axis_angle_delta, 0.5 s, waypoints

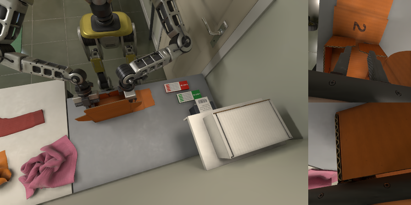R 459 -142 23, 64 5 -77, -7 100 0, 10. L 424 57 80, 7 0 -100, 99 9 7, 33. Base. Camera 699 50 757, -31 18 -93, 22 97 11

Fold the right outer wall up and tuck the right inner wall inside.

right position: 0.4 -0.2 -0.6; rotation: 0.25 -0.87 -0.42 2.2; gripper: 0.9
left position: -1.2 5.6 0.6; rotation: -0.09 -0.09 0.99 36.8; gripper: 2.0
base: 0.0 0.0 0.0
